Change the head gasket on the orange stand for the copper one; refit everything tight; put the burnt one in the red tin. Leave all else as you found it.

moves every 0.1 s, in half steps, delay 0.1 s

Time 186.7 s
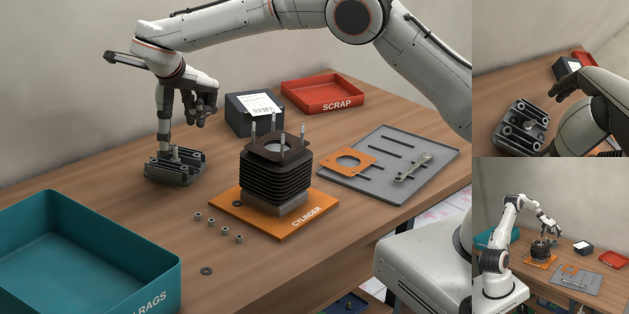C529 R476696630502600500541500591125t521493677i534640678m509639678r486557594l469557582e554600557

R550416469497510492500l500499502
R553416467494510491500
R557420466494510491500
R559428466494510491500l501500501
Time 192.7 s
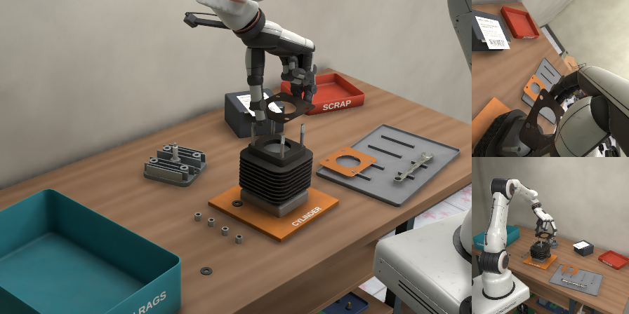C529 R528670609519597482567500575109t521501677i534632678m509633678r486561579l469560572e583572545

R533498600505498503500
R533502602505498505500
R533506602505498505500
R534508604507498505500
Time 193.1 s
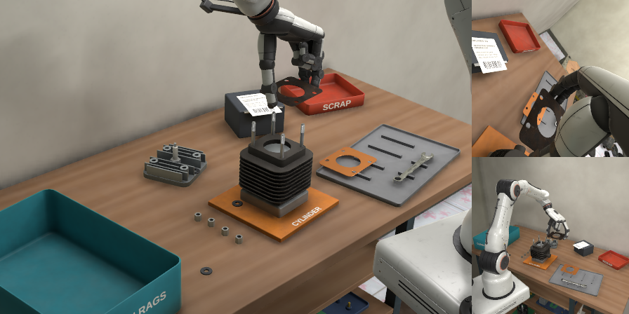C529 R534670631517597484565501576109t521501677i534632678m509633678r486561579l469560572e584574552

R533514600507498505500
R533518602507498505500
R533520600507498505500
R533520600507498505500
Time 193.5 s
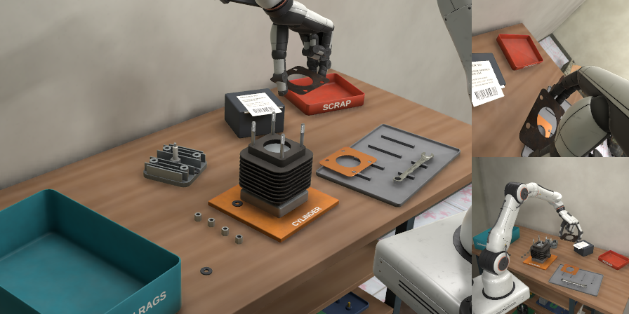C529 R541674653514598487564501576109t521501677i534632678m509633678r486561579l469560572e584578561

R533522600507498505500
R533524600507498505500
R531522600507498505500
R531522600507498505500
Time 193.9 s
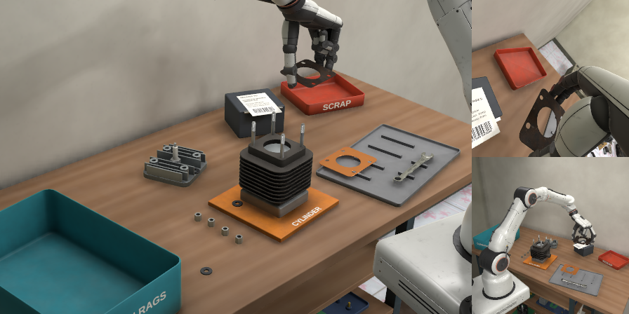C529 R548680678511599490563501578109t521501677i534632678m509633678r486561579l469560572e584587575

R531522602507498505500
R531522598507498505500
R531522600507498505500
R531522600507498505500
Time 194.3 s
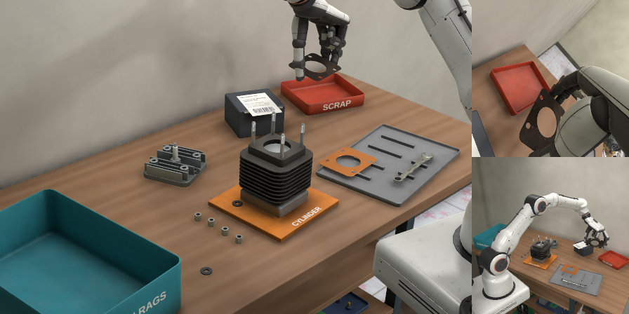C529 R554685697508599492562501578109t521501677i534632678m509633678r486561579l469560572e584595585

R531522600507498505500
R530524596507498507500
R527528587507498505500
R522532573507498505500
